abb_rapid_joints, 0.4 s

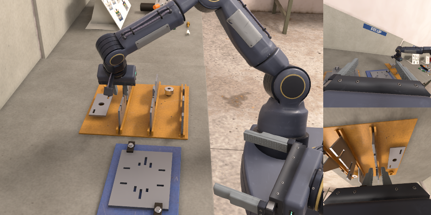R joints -4 45 9 77 -56 80 122, 557 -264 110, 0 -50 -87, 100 1 -1, 23. L joints 38 -32 -32 134 61 84 72, 262 309 323, 88 -47 -7, -44 -86 26, 110. Torso joints 506. Base. Camera 356 801 736, 5 -84 -54, -100 -7 2
T_ROB_R: MoveAbsJ [-3.7,44.5,9.2,76.9,-56.4,80.2,121.7], vmax, fine, tool0;
T_ROB_R: g_MoveTo 23.0;
T_ROB_L: MoveAbsJ [38.4,-31.8,-31.5,134.2,61.5,83.5,72.4], vmax, fine, tool0;
T_ROB_L: g_MoveTo 110.0;
Set_torso [505.9];
Set_base [0.0,0.0,0.0];

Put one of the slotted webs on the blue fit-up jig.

T_ROB_R: MoveAbsJ [-3.5,45.7,8.4,78.4,-57.0,78.0,124.1], vmax, fine, tool0;
Set_base [0.1,0.1,0.0];
